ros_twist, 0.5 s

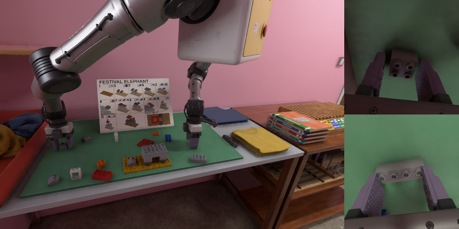R 126 -91 44, 0 0 -100, -70 71 0, 56. L 586 293 32, 0 0 -100, -65 -76 0, 46. Base. Camera -194 586 486, 51 -77 -38, -83 -56 4

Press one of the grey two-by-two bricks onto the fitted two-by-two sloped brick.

right_twist: {linear: {x: 0.000, y: 0.000, z: 0.000}, angular: {x: 0.00, y: 0.00, z: 0.00}}
right_gripper: {position: 0.047}
left_twist: {linear: {x: 0.000, y: -0.001, z: 0.000}, angular: {x: 0.00, y: 0.00, z: 0.00}}
left_gripper: {position: 0.000}
cmd_vel: {linear: {x: 0.000, y: 0.000}, angular: {z: 0.000}}
